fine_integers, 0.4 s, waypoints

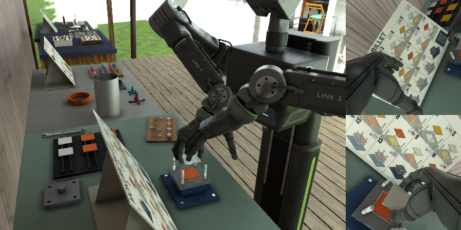R 390 22 115, 0 0 -100, 98 -21 0, 47, tips 13 8 105, 20 68 106, 5 67 105, -8 34 51, -18 34 46. L 458 201 243, 0 0 -100, -77 64 0, 81, tips 13 10 103, 18 -89 104, 3 -90 105, -11 -90 102, -24 -88 86. Base. Camera 854 658 619, -49 -76 -42, -84 54 0
38959,2234,11519,24458,19685,-28,4717,1310,794,10496,2016,6792,10553,535,6750,10517,-802,3411,5142,-1798,3380,4637,45779,20086,24307,-13328,28440,-42,8060,1263,1034,10330,1773,-8905,10425,338,-8955,10524,-1054,-9011,10210,-2367,-8789,8573,0,0,0

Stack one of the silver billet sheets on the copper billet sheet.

38989,1982,7960,24335,19974,-36,3222,1241,1213,10488,1999,6672,10542,531,6571,10504,-808,3417,5207,-1779,3384,4633,45805,20085,24294,-13332,28440,-23,8060,1263,1034,10330,1774,-8905,10425,338,-8955,10524,-1054,-9011,10210,-2367,-8788,8573,3,9,0
